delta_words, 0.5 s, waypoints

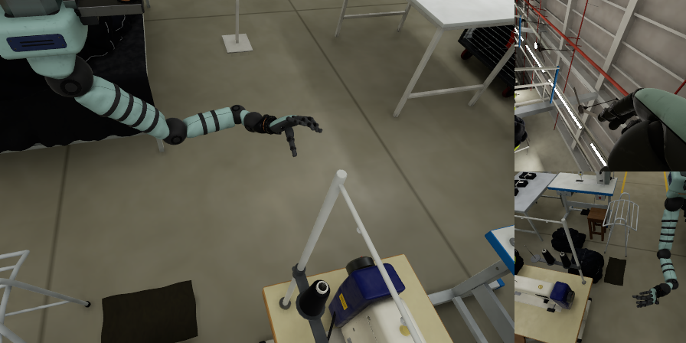R 203 765 724, 48 10 -87, 54 -82 20, 96, tips 15 -12 123, 26 105 124, 5 106 125, -16 106 122, -40 102 103. Base. Camera 1839, 4 79 61, 100 -5 0

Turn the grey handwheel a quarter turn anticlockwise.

R down 94r500500500
